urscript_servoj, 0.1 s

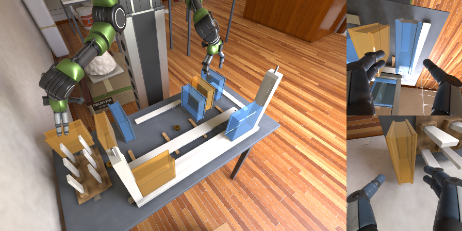R joints 51 -11 94 -42 -95 -41, 203 -538 173, 2 -37 -93, 100 -1 2, 82, tips 0 -50 145, 12 49 147, -12 49 147. L joints -23 -33 111 -37 -91 -57, 251 226 174, 14 -2 -99, -6 100 -3, 82, tips 0 50 145, 12 -49 146, -12 -49 147. Torso joints 835. Base. Camera 834 -374 706, -58 34 -74, 53 85 -3
servoj([0.8919, -0.1917, 1.6367, -0.7299, -1.6546, -0.7206]) # right
rq_move(90) # right
set_thumb([0.000, -0.050, 0.145]) # right
set_index([0.012, 0.049, 0.147]) # right
set_middle([-0.012, 0.049, 0.147]) # right
servoj([-0.3998, -0.5762, 1.9455, -0.6497, -1.5882, -0.9959]) # left
rq_move(89) # left
set_thumb([0.000, 0.050, 0.145]) # left
set_index([0.012, -0.049, 0.146]) # left
set_middle([-0.012, -0.049, 0.147]) # left
set_torso([0.835])
set_base([0.000, 0.000, 0.0000])

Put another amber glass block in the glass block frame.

servoj([0.8906, -0.1800, 1.5921, -0.7265, -1.6370, -0.6914]) # right
rq_move(103) # right
set_thumb([0.000, -0.045, 0.145]) # right
set_index([0.012, 0.045, 0.147]) # right
set_middle([-0.012, 0.045, 0.147]) # right
set_middle([-0.012, -0.049, 0.146]) # left
set_base([0.000, 0.000, 0.0005])
